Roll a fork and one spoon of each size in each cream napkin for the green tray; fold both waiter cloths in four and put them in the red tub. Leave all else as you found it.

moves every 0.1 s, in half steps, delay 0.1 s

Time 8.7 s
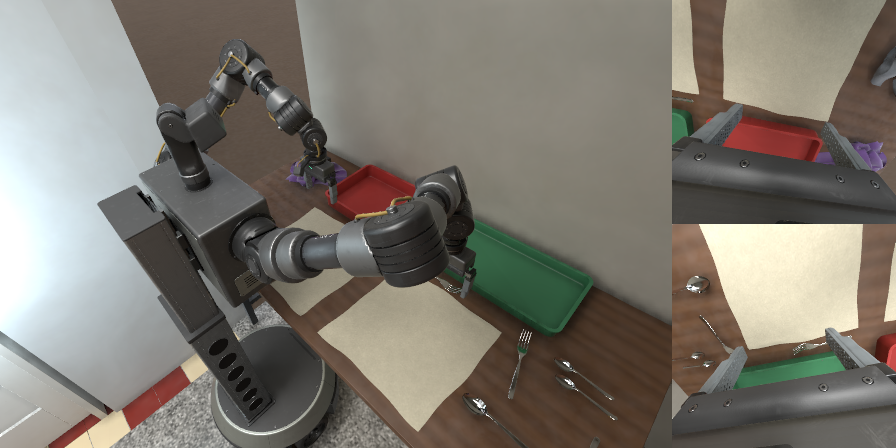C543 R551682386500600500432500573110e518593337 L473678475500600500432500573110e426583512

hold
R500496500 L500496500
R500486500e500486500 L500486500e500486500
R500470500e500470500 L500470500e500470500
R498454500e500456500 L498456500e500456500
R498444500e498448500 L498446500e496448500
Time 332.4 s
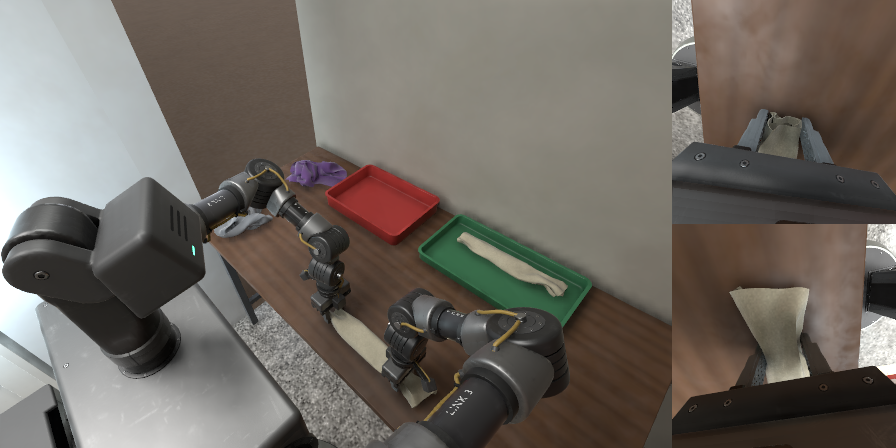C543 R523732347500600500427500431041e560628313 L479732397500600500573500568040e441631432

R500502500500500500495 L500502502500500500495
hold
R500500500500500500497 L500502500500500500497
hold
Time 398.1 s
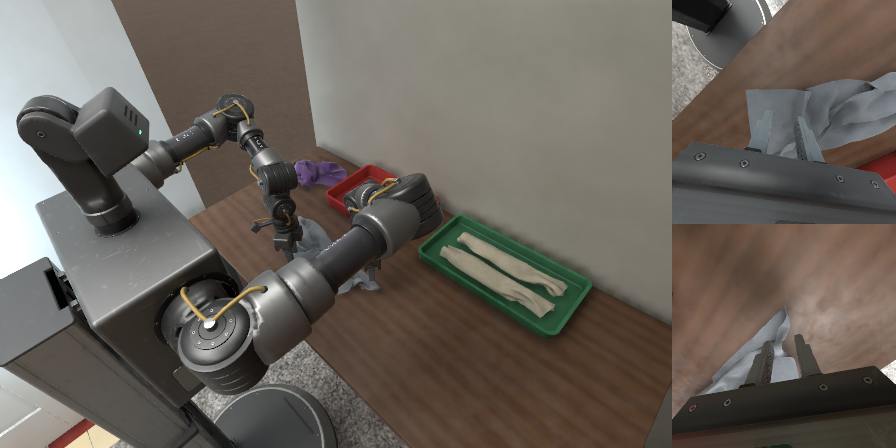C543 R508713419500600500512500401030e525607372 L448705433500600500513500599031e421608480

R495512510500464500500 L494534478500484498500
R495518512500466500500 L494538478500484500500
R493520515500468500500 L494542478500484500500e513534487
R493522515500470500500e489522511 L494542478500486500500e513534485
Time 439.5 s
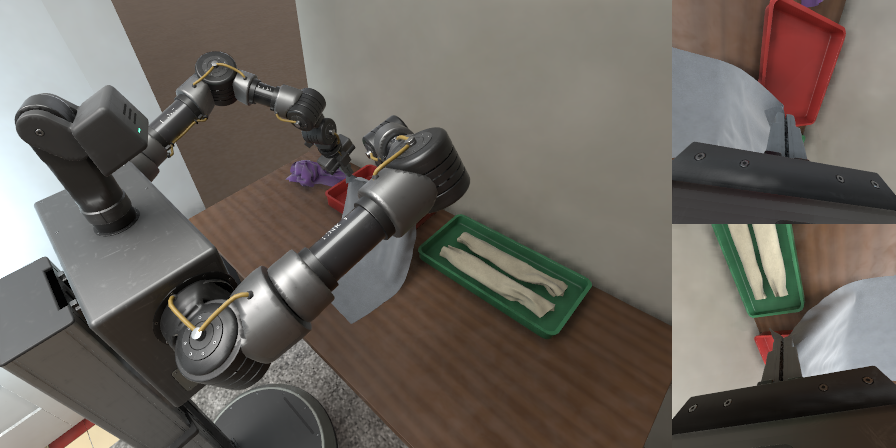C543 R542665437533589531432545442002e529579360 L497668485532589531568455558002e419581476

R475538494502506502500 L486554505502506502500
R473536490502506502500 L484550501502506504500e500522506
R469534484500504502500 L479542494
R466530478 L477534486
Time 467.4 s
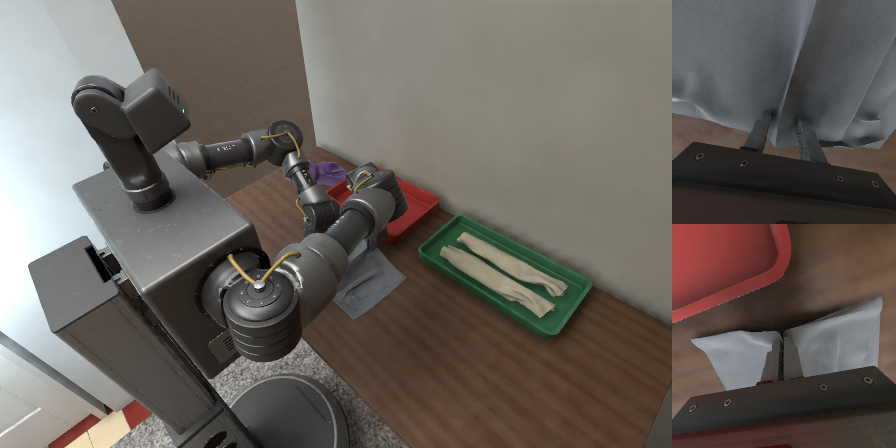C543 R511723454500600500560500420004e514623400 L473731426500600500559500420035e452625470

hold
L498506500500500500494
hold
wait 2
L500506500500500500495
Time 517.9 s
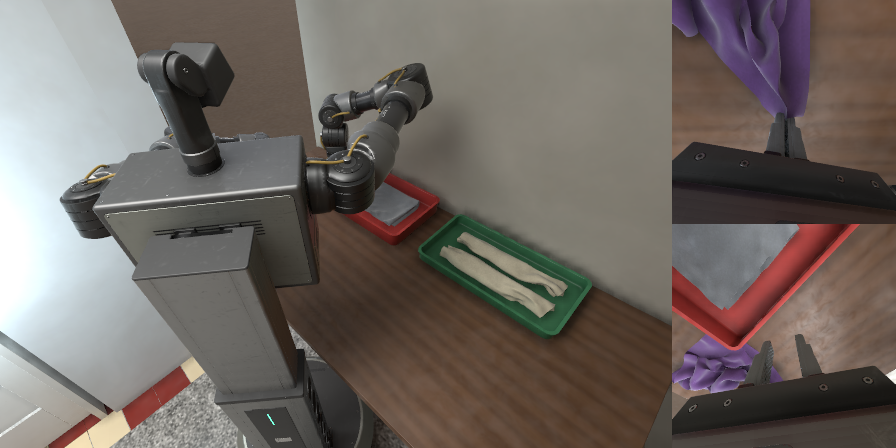C543 R487691496500600500519500402032e540598479 L426720498500600498547498412002e374627480

R458494503500496500500 L458500447e454486503
R458496503 L458500447496500500500e454488501
R458496501500496500500 L460500447e456494499
R458496503500496500500 L460500449496500500500e452504496
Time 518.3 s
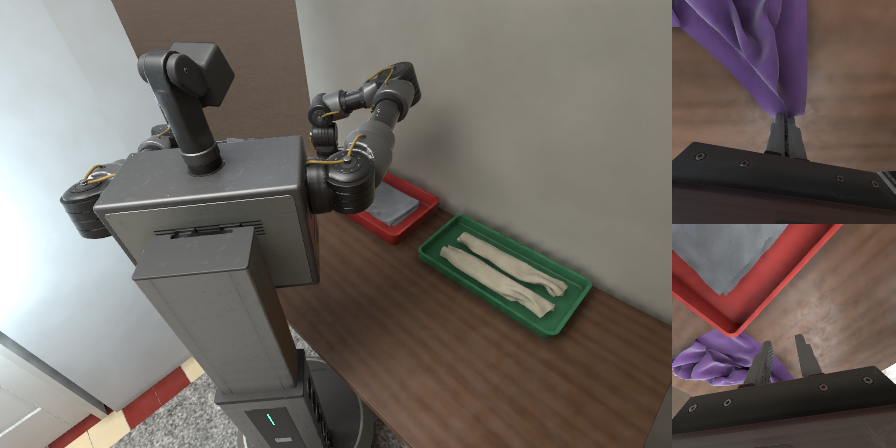C543 R480690496500600500521500402032e533598482 L420720490500600497547497412002e365625481

R456496505500494500500 L460498449496500500500e456504495
R459498509500490500500 L460498449494500500500e455506493
R461498513500488500500 L460498447494500500500e457504493
R463498517502486500500 L460500447492500501500e459502493
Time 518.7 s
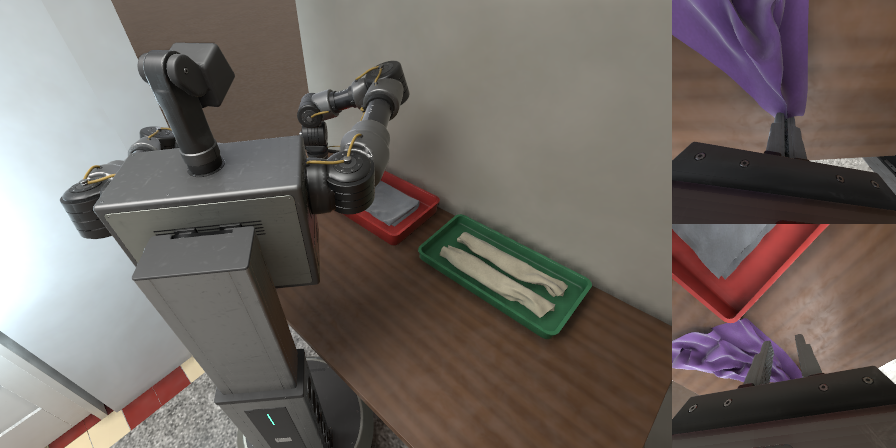C543 R472690497500600500524500403032e525597485 L412720480500600495547495412002e356626480

R461500519502486500500 L460500447492500501500
R461500519500486500500 L460498449492500499500e459494493
R461500517500486500500 L458498449492500499500e464484495
R461500517500484500500 L458498447492500499500e465484495
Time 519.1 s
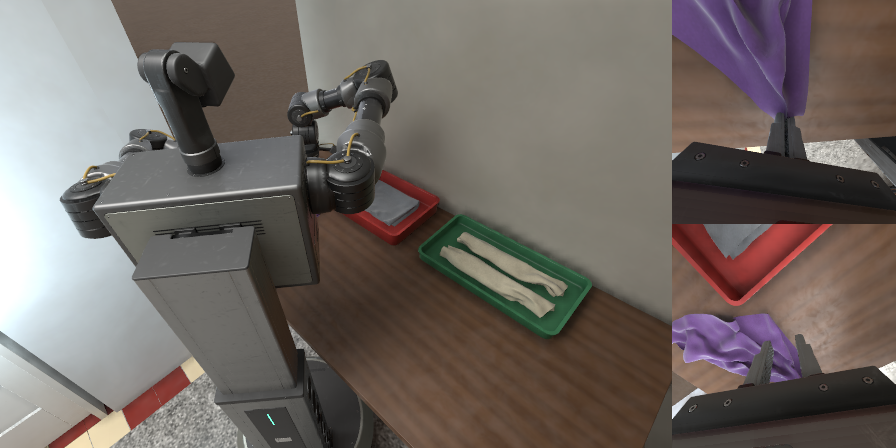C543 R464690501500600500533500406032e518597487 L404720469501600490547491412002e349626479

R463500519500484500500 L458498447492500501500
R465500519500486500500 L462498449492500501500
R467498517500488500500 L464496455492500501500
R473500512502490500500 L473498464
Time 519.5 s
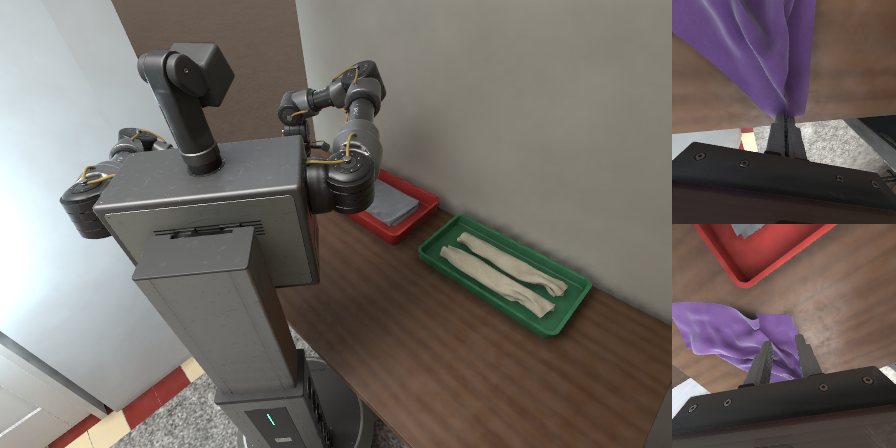C543 R457690504500600499542499409032e510597488 L396719459501599486547487413002e342624477

R481500507502492500500 L480498475496500500500
R490500505 L491500487
hold
hold
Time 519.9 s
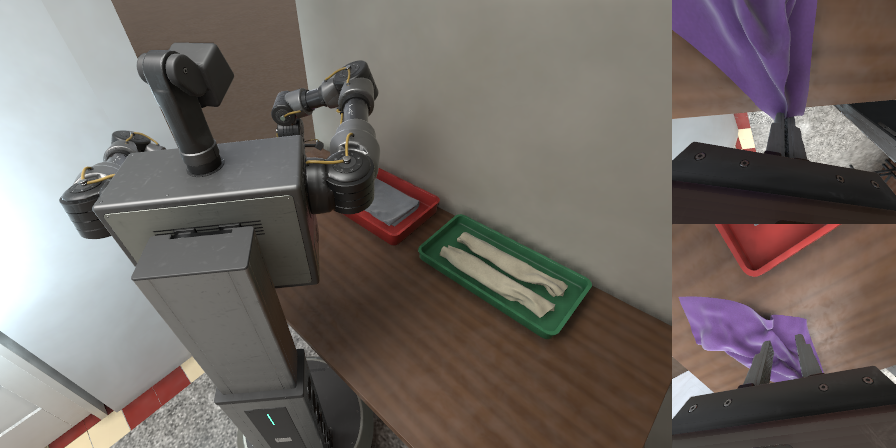C543 R453690506501600500547500412032e506597489 L392719454501599483547485413002e338625476

hold
hold
R500508496500502500500
R497518492500506500500
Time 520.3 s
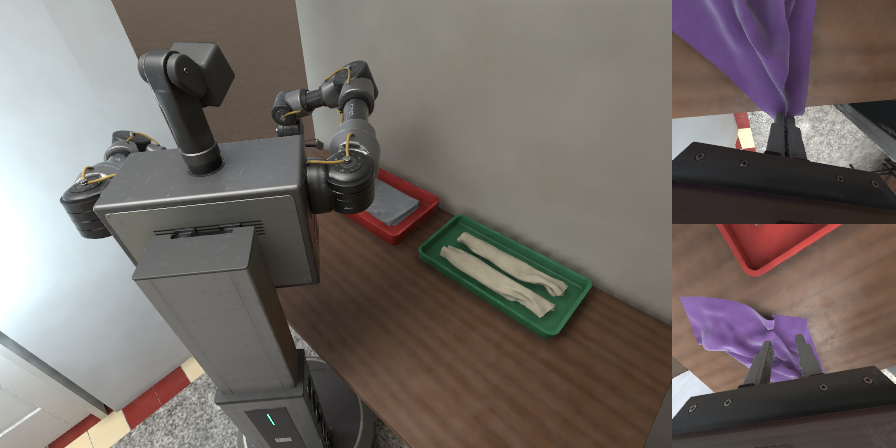C543 R453690506500600500547500412032e506597489 L392719454501598483547484413002e338625476

R497534484498510500500
R495546480498514502500e496530502
R494556476500516502500
R492560475500516500500
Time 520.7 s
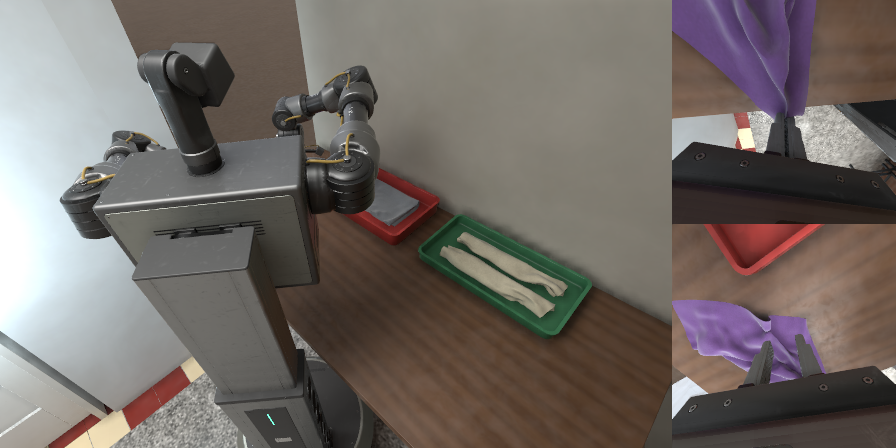C543 R452695504500600499542499409032e505601489 L392719454501599483547485413002e338625476

R492560475500516500500
R492558477500516500500
R492554479500514500500
R490550479500512500500
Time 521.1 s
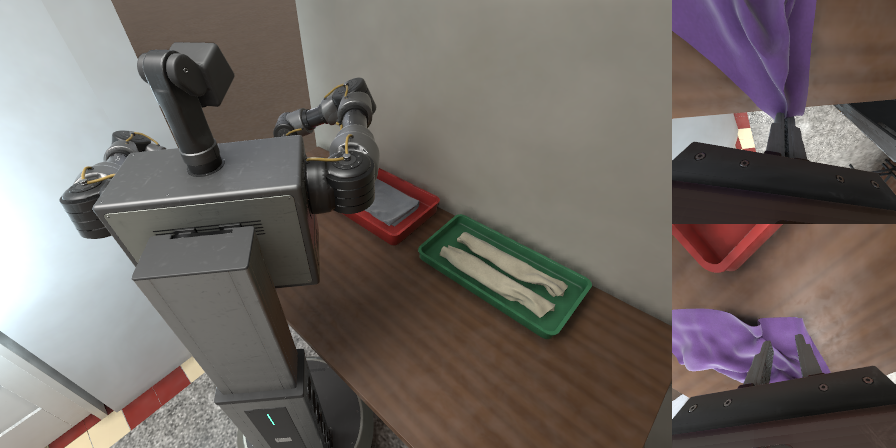C543 R451706499500600500532500405032e504609489 L392719454501599483547485413002e338625476

R489546481500512500500
R489542483500510500500
R491532487500508500500
R495522492
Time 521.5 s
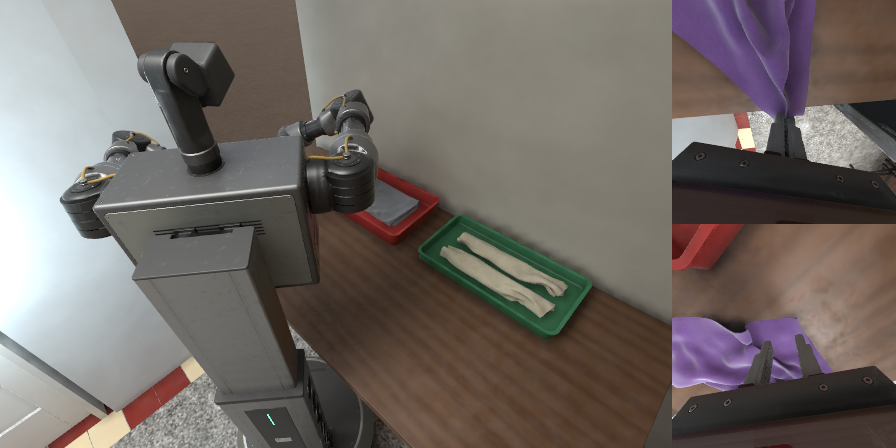C543 R449715496500600499525499403032e502617489 L392719454501599483547485413002e338625476

R498512496
hold
hold
hold
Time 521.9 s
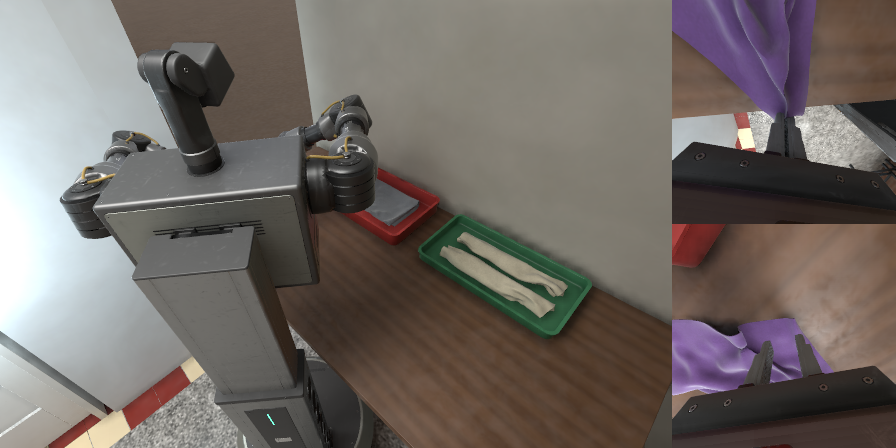C543 R448718495500600499523499403032e501620489 L392719454501599483547485413002e338625476

R504500494500496500500
R507504485500488500500
R512508475502478500500
R516510469502472500500
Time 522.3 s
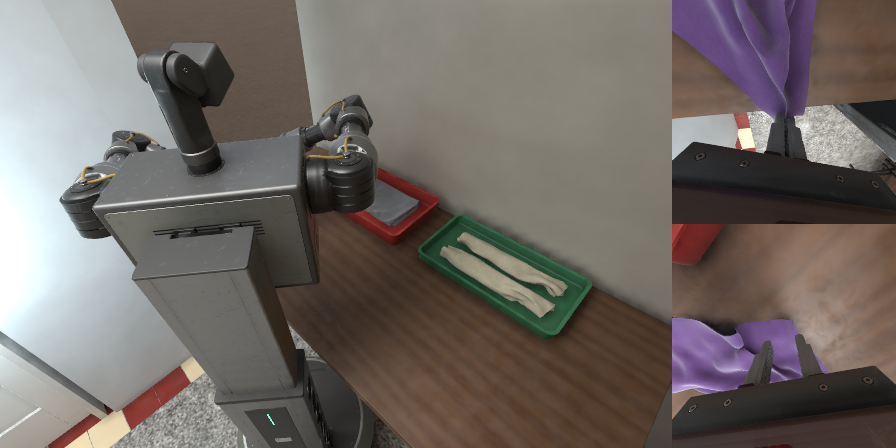C543 R449719493500600499528499404032e501620489 L392719454501599483547485413002e338625476

R517510465500468500500e512500499
R515512465500468500500e510500499
R516514467500472500500e510502499
R516518471500476500500e512506499
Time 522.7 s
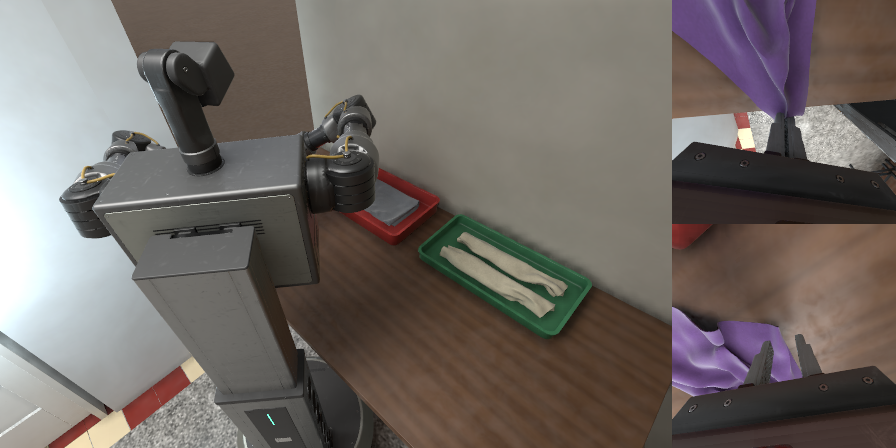C543 R451721488500600500544500410032e503620488 L392719454501599483547485413002e338625476

R514520475500480500500
R514522477500484500500
R512524477500488500500
R512524479500490500500
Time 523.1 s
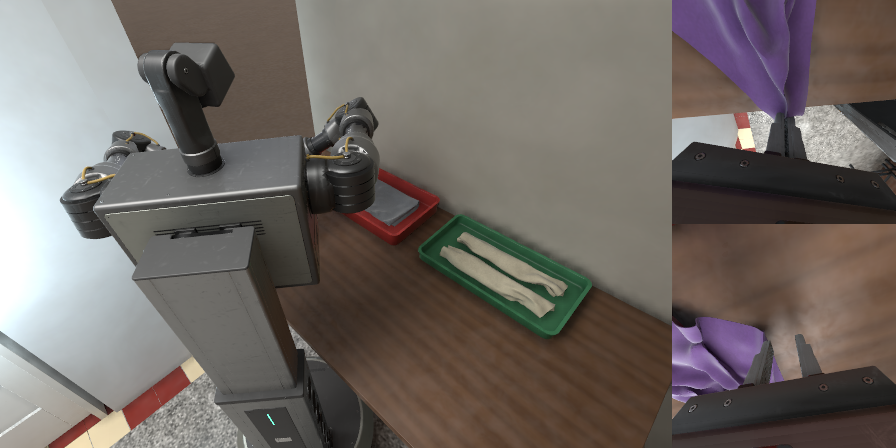C543 R454724483500600500556500417032e505622488 L392719454501599483547485413002e338625476

R507524487
R504524496
R500520500
R500516500
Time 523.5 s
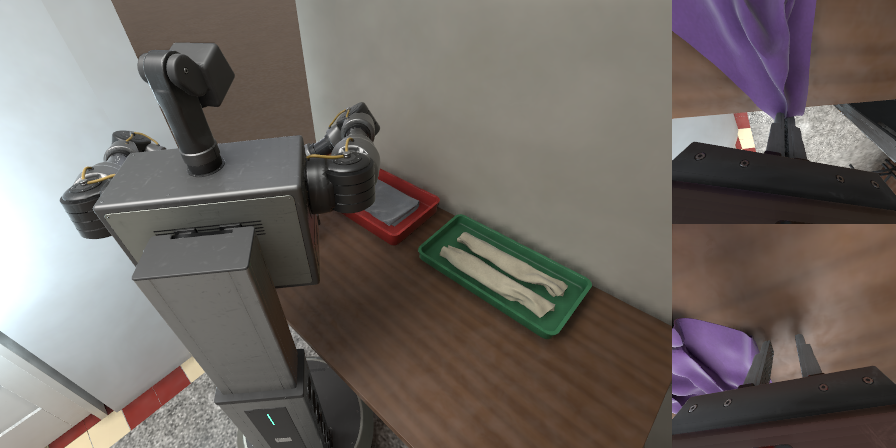C543 R456729480500600500560500420032e506625487 L392719454501599483547485413002e338625476

R500508500
hold
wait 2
R496500502
R494500506500498500500
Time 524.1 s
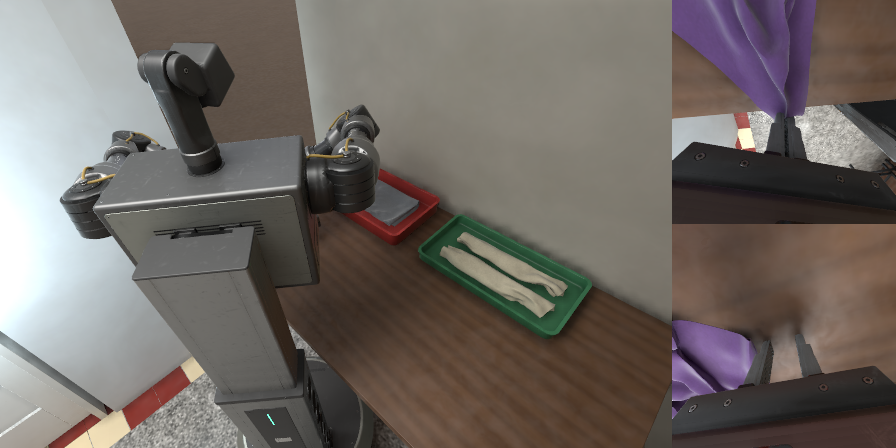C543 R456731480500600500560500420032e506627487 L392719454501599483547485413002e338625476

R491500511
R489500515
R487500515
R487500515
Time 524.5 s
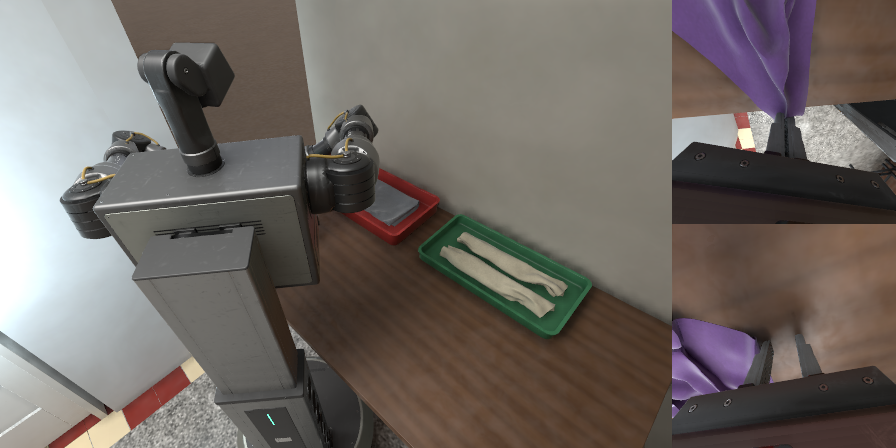C543 R454731482500600500560500420032e504627487 L392719454501599483547485413002e338625476

R487498515
R487498515
R487500515
R487500515
